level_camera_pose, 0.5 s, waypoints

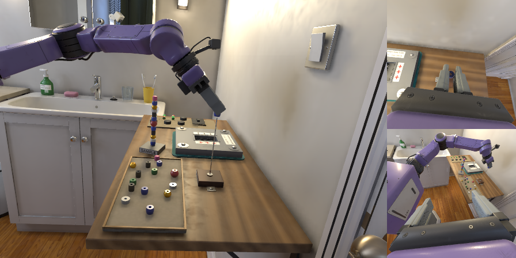R -408 -61 211, 23 50 83, 96 -25 -11, 94. L 78 138 624, 68 73 0, -1 0 -100, 16. Camera 1216, 3 31 95, 100 -9 0
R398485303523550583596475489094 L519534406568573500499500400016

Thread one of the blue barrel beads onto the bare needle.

L519549406568573500499500400010
